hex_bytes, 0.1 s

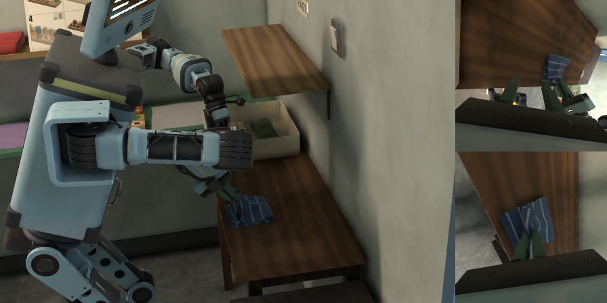R -53 943 1558, 60 79 9, 79 -61 10, 7. L -59 872 1752, 25 85 -46, 12 -50 -86, 46. Base. Camera 994, -3 45 89, 100 8 0

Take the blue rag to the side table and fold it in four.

7FF7D48067ED803803EDC800800800800800800954800800800
